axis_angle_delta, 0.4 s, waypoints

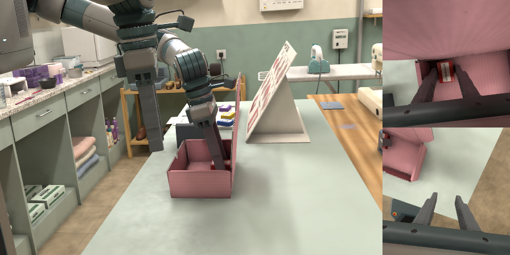R 498 -323 183, 7 0 -100, 8 -100 0, 45. L 622 -45 22, 23 -3 -97, -14 -99 0, 46. Base. Camera 590 -998 406, -4 96 -29, 100 2 -7

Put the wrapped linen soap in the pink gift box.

right position: 0.0 -0.1 0.0; rotation: -0.99 -0.12 0.08 0.1
left position: -0.9 1.4 7.3; rotation: 0.20 -0.42 -0.89 0.1
base: 0.0 -0.1 0.0
